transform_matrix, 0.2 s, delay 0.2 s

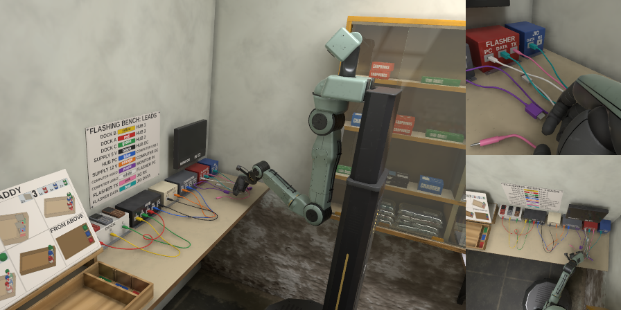R 542 -105 37, 40 23 -89, 50 -87 0, 6, tips 22 39 129, 24 74 131, 8 52 89, -13 48 79. Base. Camera -286 1391 817, 47 -83 -31, -85 -51 7
matrix: 0.771 0.495 0.401 0.542 0.437 -0.869 0.232 -0.105 0.464 -0.003 -0.886 0.037; gripper: 0.006; thumb: 0.022 0.039 0.129; index: 0.024 0.074 0.131; middle: 0.008 0.052 0.089; ring: -0.013 0.048 0.079
base: 0.000 0.000 0.000

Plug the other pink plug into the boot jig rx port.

matrix: 0.751 0.530 0.394 0.546 0.467 -0.848 0.250 -0.105 0.466 -0.003 -0.885 0.037; gripper: 0.005; middle: 0.007 0.053 0.089; ring: -0.013 0.049 0.079
